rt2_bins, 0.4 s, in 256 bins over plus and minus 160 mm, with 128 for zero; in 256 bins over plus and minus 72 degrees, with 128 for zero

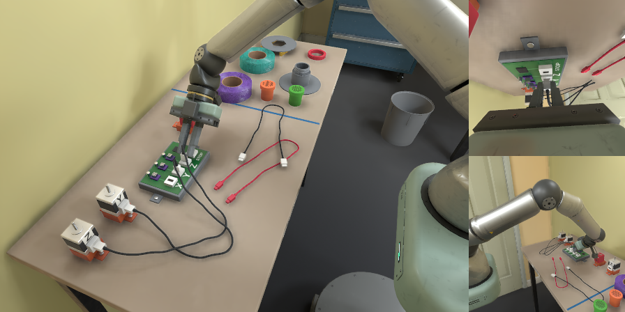R 621 22 55, 0 71 -70, -100 -1 -1, 14. Camera 300 488 578, 28 -66 -70, -92 -38 -1

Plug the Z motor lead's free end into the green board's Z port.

0 124 128 121 128 129 128 255
